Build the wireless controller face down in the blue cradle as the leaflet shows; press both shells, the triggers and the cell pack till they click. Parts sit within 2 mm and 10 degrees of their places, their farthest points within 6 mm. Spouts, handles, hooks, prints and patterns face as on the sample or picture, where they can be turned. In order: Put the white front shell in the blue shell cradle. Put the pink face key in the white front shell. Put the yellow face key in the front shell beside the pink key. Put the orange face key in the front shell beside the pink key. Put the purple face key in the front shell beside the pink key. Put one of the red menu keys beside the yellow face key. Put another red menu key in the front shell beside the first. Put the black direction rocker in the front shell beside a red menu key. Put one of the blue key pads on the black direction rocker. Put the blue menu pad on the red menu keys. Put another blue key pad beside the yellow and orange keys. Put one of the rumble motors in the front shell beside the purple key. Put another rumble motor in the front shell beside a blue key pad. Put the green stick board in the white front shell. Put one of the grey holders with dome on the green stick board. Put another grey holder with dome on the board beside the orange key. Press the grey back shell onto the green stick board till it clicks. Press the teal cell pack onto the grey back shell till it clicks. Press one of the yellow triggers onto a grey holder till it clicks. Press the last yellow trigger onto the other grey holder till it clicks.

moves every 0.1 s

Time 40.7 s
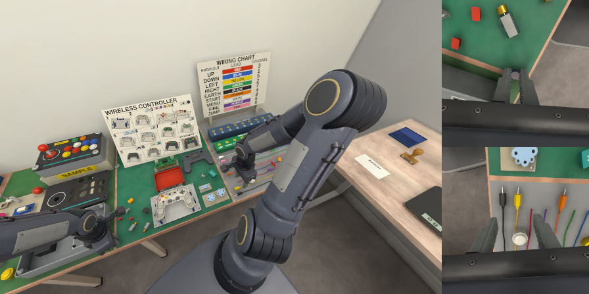C548 R522663344499600500451500587051e551540310 L400678287500600500564500423012e399551249

L500493499500500500497
L503485502
L508478506
L515475515
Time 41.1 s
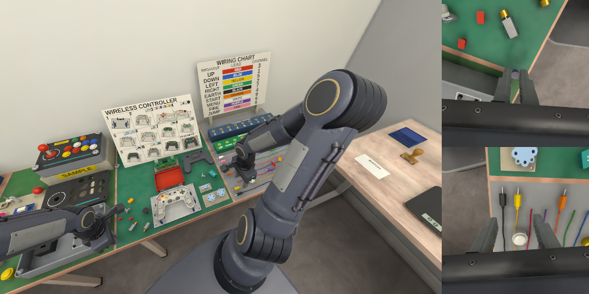C548 R522663344500600500451500587051e551540310 L401673288500600500564500423011e401548245

L524479523500499500500
L533484531
L539488536500498499500
L541492539
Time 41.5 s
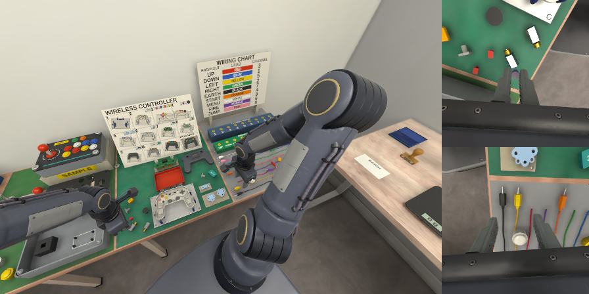C548 R522663344500600500451500587051e551540310 L413666300500600500565500424011e406547250

L542494540500498500500
L541497539
L539499537501499500500
L534503532
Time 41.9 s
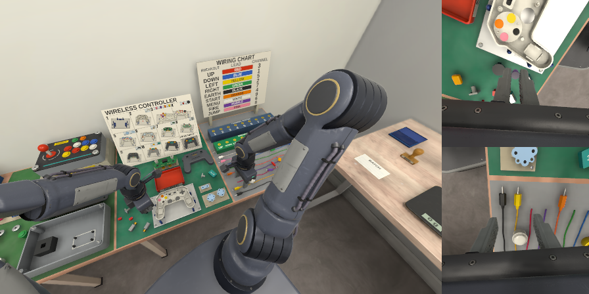C548 R522663344500600500451500587051e551540310 L430664316500600500566500425011e415550263

L527507525
L516509515500499500500
L507509506
L502507501
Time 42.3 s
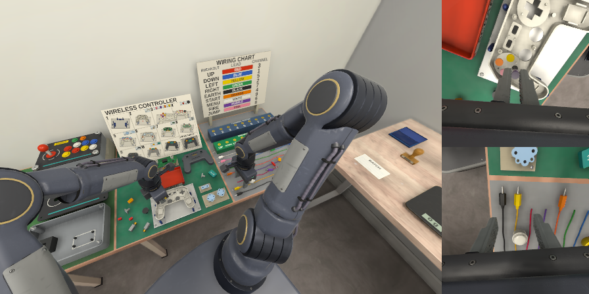C548 R522663344499600500451500587051e551540310 L438668324500600499567500426011e419554271

hold
hold
L499499499
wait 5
L499500498
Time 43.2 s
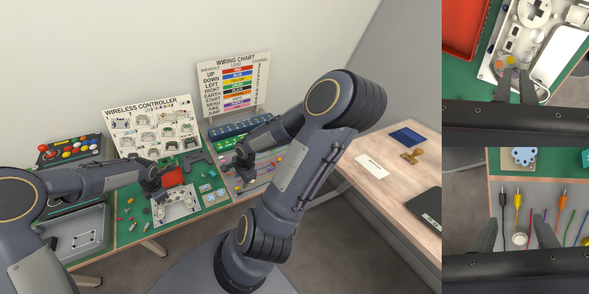C548 R522663344499600500451500587051e551540310 L438669324500600500567500426011e419555272

L499501499501500499500
L499502499
L500502499
L500503499
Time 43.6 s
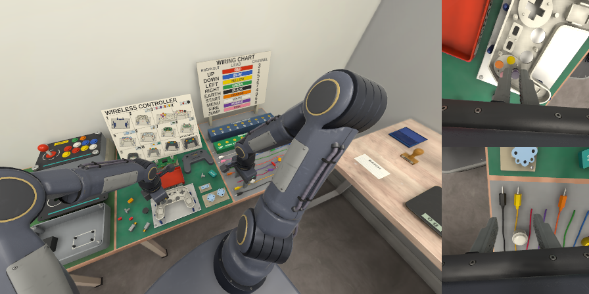C548 R522663344499600500451500587051e551540310 L438670324501600500567500426011e419555272

L500503499
L500502499
hold
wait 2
L500500498500500500505
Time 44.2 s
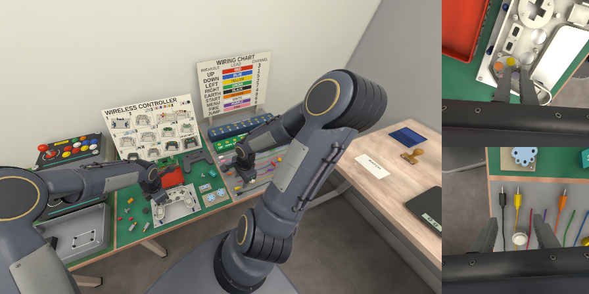C548 R522663344499600500451500587051e551540310 L438671324501600500567500426011e419556272

hold
hold
hold
L499497499
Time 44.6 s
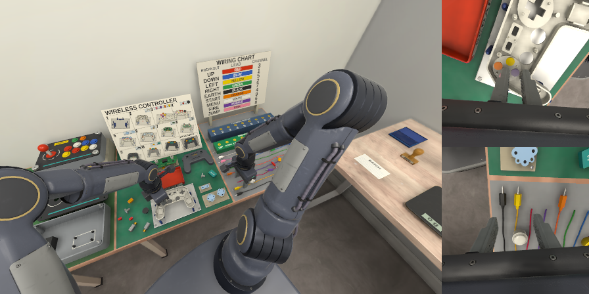C548 R522663344499600500451500587051e551540310 L438671324501600500567500426016e419556272

L499493499
L495489497
L488488493501501500500
L478491488500502500497
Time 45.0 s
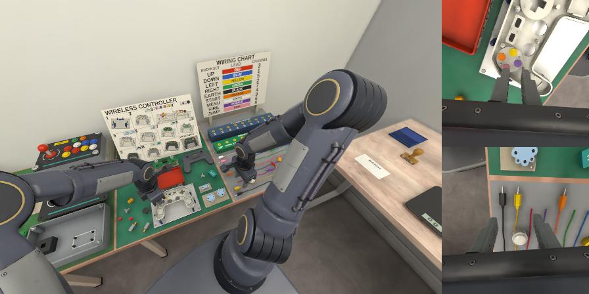C548 R522663344499600500451500587051e551540310 L434667322501600501567500425016e417554269

L468497483500502500500
R500499499 L460502478500503500500
L455506476500503500500
L456510477500503500500
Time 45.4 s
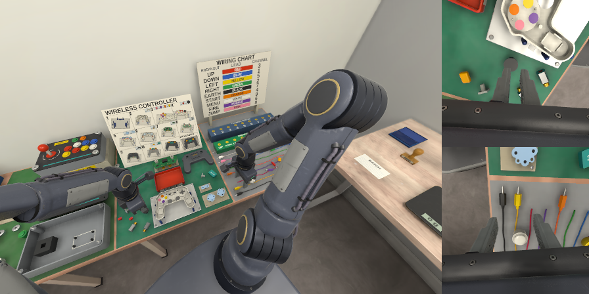C548 R522663344499600500451500587051e551540310 L418668314501600501563500423013e409552262

L460513479500503501500
L470513484500503501500
L480511488
L490508493
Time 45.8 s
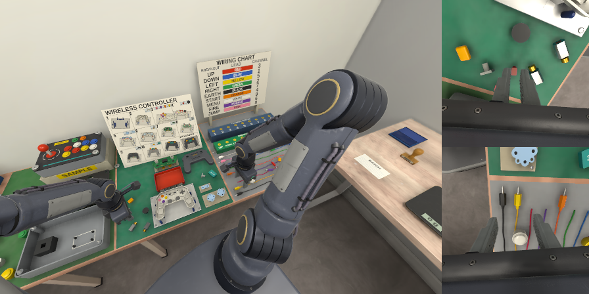C548 R522663344499600500451500587051e551539310 L407674308500600500561500421013e402554258

L496504497
hold
hold
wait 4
L501499500
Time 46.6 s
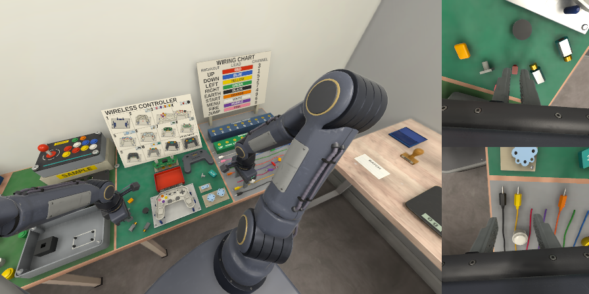C548 R522663344499600500451500587051e551539310 L406674308500600500561500421013e402555258

hold
hold
hold
L499504498
L499507498500499500500
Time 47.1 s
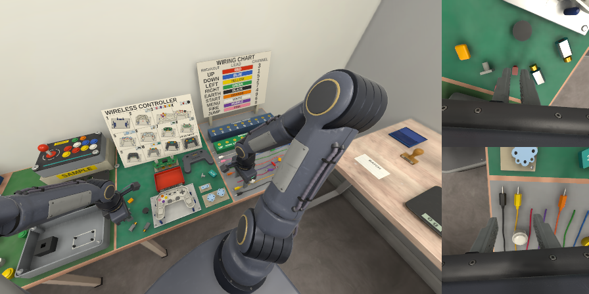C548 R522663344499600500451500587051e551540310 L406675308500600500561500421013e402555259

L499509499
L500507500
L500505499
L500503499
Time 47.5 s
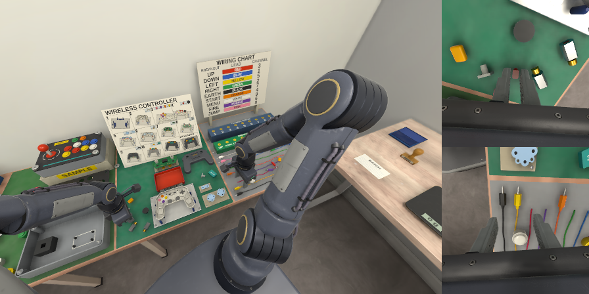C548 R522663344499600500451500587051e551539310 L406678308500600500562500421013e401557261

hold
L500500499
L500500499500500500494
hold
hold
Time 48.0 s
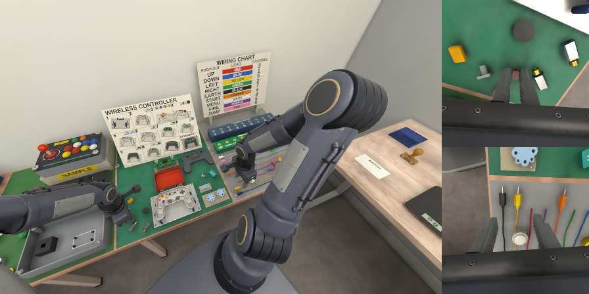C548 R522663344499600500451500587051e551539310 L406679308500600500562500421009e401557261

hold
hold
hold
L501498499500500500497
L501495499
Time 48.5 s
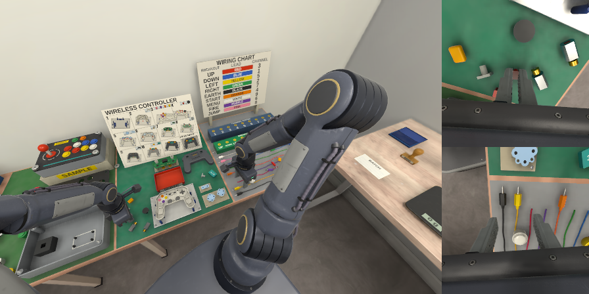C548 R522663344499600500451500587051e551539310 L406678308500600500562500421008e401557261

L501491499
L504483501500501500500
L509477505500502500500
L517477511500504500500
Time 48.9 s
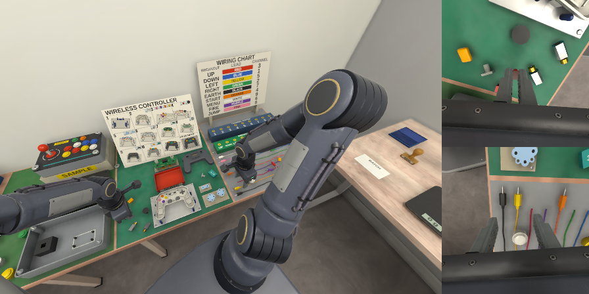C548 R522663344499600500451500587051e551540310 L409671310500600500560500420008e403554258

L525480516500505500500
L534484522500507500500
L540488526500509500500
L543492527500509500500
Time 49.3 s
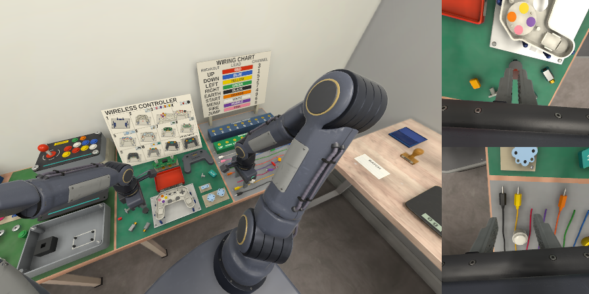C548 R522663344500600500451500587051e551539310 L423665320500600500551500414008e408553263

L543494527500509500500
L540497526500509500500
L536500523501508499500
L528506517501506499500
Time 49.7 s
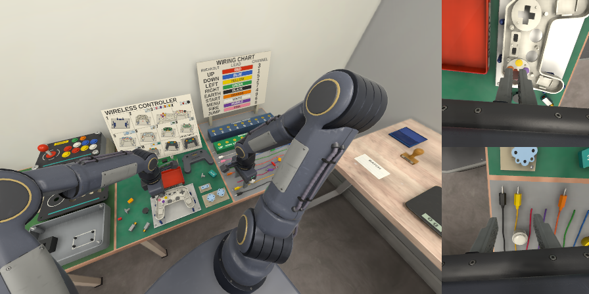C548 R522663344499600500451500587051e551539310 L439665330500600500540500409008e416557272

L519511512501504500500
L510511506
L504508501500501500500
L500504499
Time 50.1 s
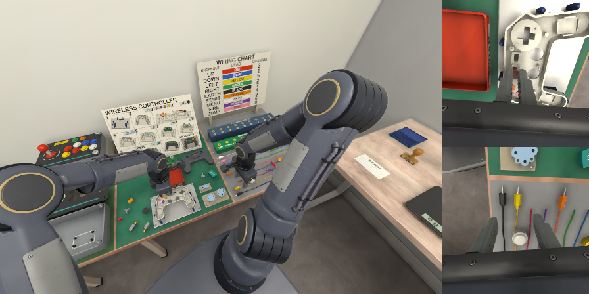C548 R522663344499600500451500587051e551539310 L443669333500600500538500407008e419560277

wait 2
L500499499
hold
L499500499
L499501499501499500500
L499502499
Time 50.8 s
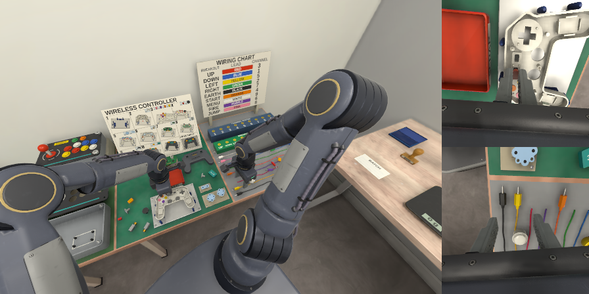C548 R522663344499600500451500587051e551539310 L443670333500600500538500408008e419561277

hold
hold
L500500499
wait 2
L499499499500500500505
hold
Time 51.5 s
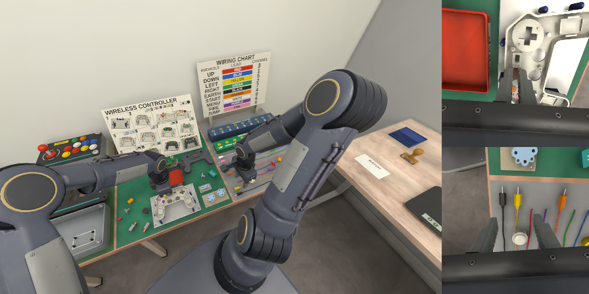C548 R522663344499600500451500587051e551539310 L442670333500600500538500408008e419561277

hold
hold
L500499498
L499495498
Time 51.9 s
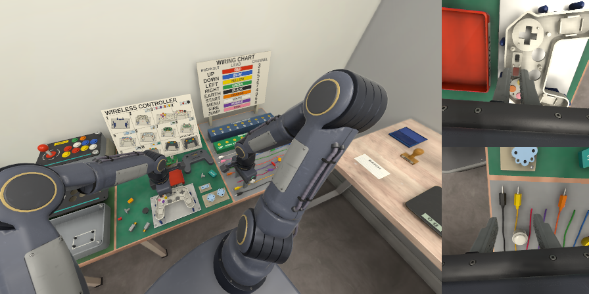C548 R522663344499600500451500587051e551539310 L442670333500600500538500408013e419561277

L497490497500500500507
L489488493
L480489488
L467493482
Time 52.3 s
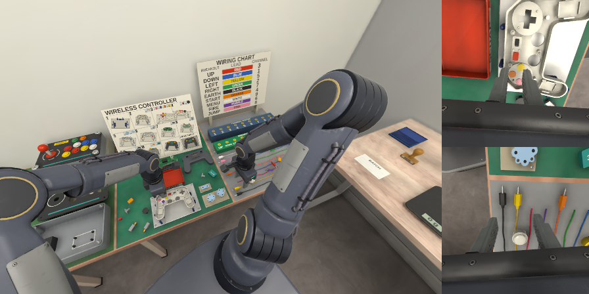C548 R522663344499600500451500587051e551539310 L437666330500600500538500408020e416558273

L457498477500499500500
L450502473
L448504472500499500500
L448507472500499500500
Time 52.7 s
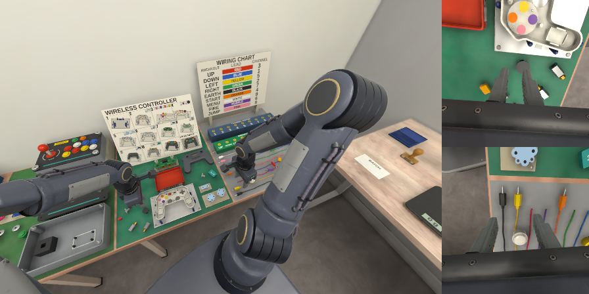C548 R522663344499600500451500587051e551539310 L416667319500600500540500408020e406555263

L449509472500499500500
L453511475500499500500
L459512478
L471512484500499500500
